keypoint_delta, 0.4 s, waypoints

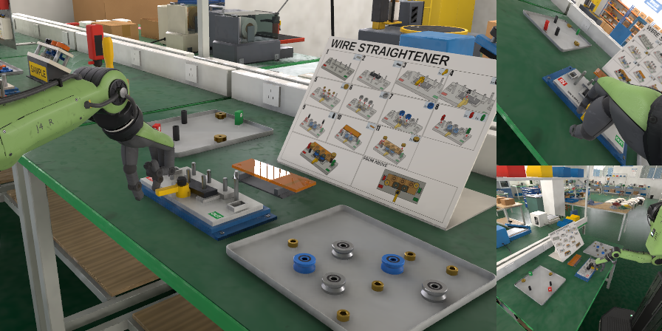R -173 375 882, -1 100 0, 55 0 84, 15, tips 14 26 125, 15 67 126, 6 44 74, -10 41 66. Base. Camera 423, 0 35 94, 100 -1 0

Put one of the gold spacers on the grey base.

R504500493503501504499500496t500500500i500500500m500500500r500500500 B500500500
